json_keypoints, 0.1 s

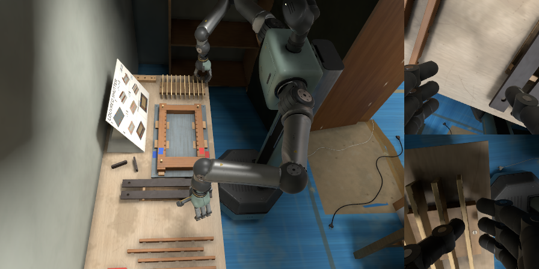R 362 -352 60, -10 -1 -100, -99 4 10, 13, tips 0 -17 145, 23 14 146, 0 15 147, -23 14 147. L 454 504 136, 0 -1 -100, 36 -93 0, 72, tips 0 46 145, 23 -44 147, 0 -44 146, -23 -44 147. Base. Camera 565 969 1289, -11 -58 -81, -99 7 9
{"right": {"points": [373.9, -351.3, 179.1, 378.7, -352.6, 58.0, 345.4, -351.4, 61.3], "thumb": [0.0, -16.5, 144.9], "index": [23.0, 14.2, 146.4], "middle": [0.0, 14.6, 146.6], "ring": [-23.0, 14.3, 146.8]}, "left": {"points": [454.2, 505.1, 255.7, 470.6, 461.4, 135.9, 437.0, 547.3, 135.5], "thumb": [0.0, 46.4, 144.8], "index": [23.0, -43.9, 146.7], "middle": [0.0, -43.5, 146.5], "ring": [-23.0, -44.2, 146.7]}, "base": [0.0, 0.0, 0.000]}

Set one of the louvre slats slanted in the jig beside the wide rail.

{"right": {"points": [375.7, -353.4, 169.6, 380.9, -353.8, 48.5, 347.6, -353.2, 51.7], "thumb": [0.0, -16.4, 144.9], "index": [23.0, 14.9, 146.9], "middle": [0.0, 15.0, 146.7], "ring": [-23.0, 14.0, 147.0]}, "left": {"points": [454.3, 505.4, 255.5, 470.7, 461.7, 135.8, 437.1, 547.5, 135.3], "thumb": [0.0, 46.9, 144.8], "index": [23.0, -44.6, 146.6], "middle": [0.0, -43.9, 146.5], "ring": [-23.0, -45.3, 146.6]}, "base": [0.0, -0.1, 0.000]}
